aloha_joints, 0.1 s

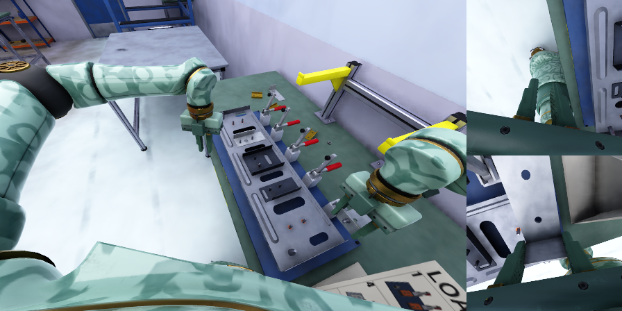R joints 72 66 -72 138 -126 115 96, 282 -238 197, -20 7 -98, -87 -47 15, 50. L joints 97 36 -97 99 -115 107 28, 446 161 204, -18 0 -98, 0 -100 0, 18. Torso joints 361. Base. Head 10 52. Camera 132 13 591, 61 11 -79, 17 -98 0
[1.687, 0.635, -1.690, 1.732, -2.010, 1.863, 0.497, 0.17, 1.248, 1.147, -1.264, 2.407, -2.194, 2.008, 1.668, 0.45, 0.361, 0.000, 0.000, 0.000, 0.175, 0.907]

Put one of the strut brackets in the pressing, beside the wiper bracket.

[1.686, 0.635, -1.690, 1.732, -2.010, 1.863, 0.497, 0.17, 1.202, 0.985, -1.288, 2.414, -2.287, 1.971, 1.806, 0.36, 0.361, 0.000, 0.000, 0.000, 0.175, 0.907]
